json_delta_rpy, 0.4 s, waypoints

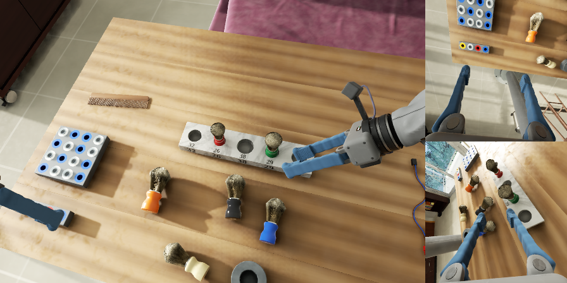R 550 -418 97, 17 75 -64, 64 -58 -51, 52. L 518 81 223, 0 0 -100, -46 -89 0, 124. Camera 298 -256 718, 48 0 -88, -18 -98 -10

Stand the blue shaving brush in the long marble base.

{"right": {"position": {"x": -36.7, "y": 26.3, "z": 5.4}, "rotation": {"roll": -16.3, "pitch": 29.2, "yaw": -18.2}}, "left": {"position": {"x": -0.1, "y": 0.0, "z": 0.1}}}
